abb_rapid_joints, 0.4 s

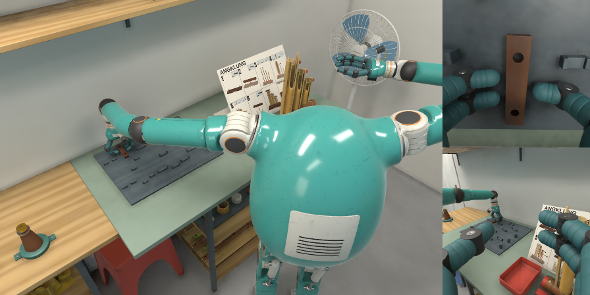R joints 96 95 -90 123 27 41 158, 382 -107 396, 9 100 1, 100 -9 1, 46, tips 0 -32 145, 12 31 147, -12 31 146. L joints 13 81 -11 44 89 -79 -88, 268 767 12, 0 -1 -100, -68 74 -1, 30, tips 0 24 129, 12 -23 131, -12 -23 131. Torso joints 482. Base. Camera -737 197 961, 74 10 -66, 11 -99 -2
T_ROB_R: MoveAbsJ [95.6,95.1,-90.0,123.1,27.3,41.0,157.7], vmax, fine, tool0;
T_ROB_R: g_MoveTo 45.8;
T_ROB_R: Set_thumb [0.0,-31.9,145.4];
T_ROB_R: Set_index [11.5,31.1,146.8];
T_ROB_R: Set_middle [-11.5,31.1,146.5];
T_ROB_L: MoveAbsJ [13.4,81.1,-11.2,43.8,89.1,-79.4,-88.4], vmax, fine, tool0;
T_ROB_L: g_MoveTo 30.2;
T_ROB_L: Set_thumb [0.0,24.1,129.3];
T_ROB_L: Set_index [11.5,-23.0,130.7];
T_ROB_L: Set_middle [-11.5,-23.4,130.7];
Set_torso [482.5];
Set_base [0.0,0.0,0.0];

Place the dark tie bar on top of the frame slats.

T_ROB_R: g_MoveTo 46.4;
T_ROB_R: Set_thumb [0.0,-32.4,145.3];
T_ROB_R: Set_index [11.5,30.9,146.0];
T_ROB_R: Set_middle [-11.5,30.9,146.5];
T_ROB_L: MoveAbsJ [13.3,81.0,-11.2,43.7,89.0,-79.2,-88.5], vmax, fine, tool0;
T_ROB_L: Set_thumb [0.0,23.9,129.3];
T_ROB_L: Set_index [11.5,-22.6,130.7];
T_ROB_L: Set_middle [-11.5,-23.2,130.6];
Set_base [0.1,0.0,0.0];
